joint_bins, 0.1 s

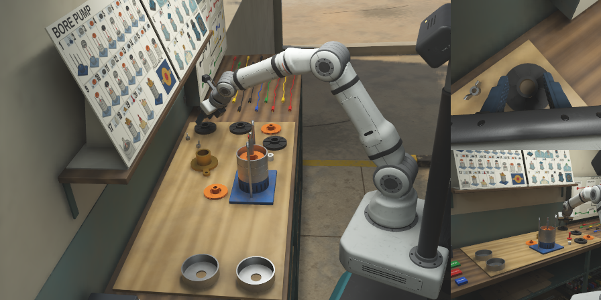R joints -1 27 88 -18 27 -154, 768 -22 56, 63 -13 -77, -21 -98 0, 48. Torso joints 280. Base. Camera -178 1280 871, 48 -71 -51, -86 -51 -9

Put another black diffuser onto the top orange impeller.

128 129 127 128 128 128 112 128 128 128 128
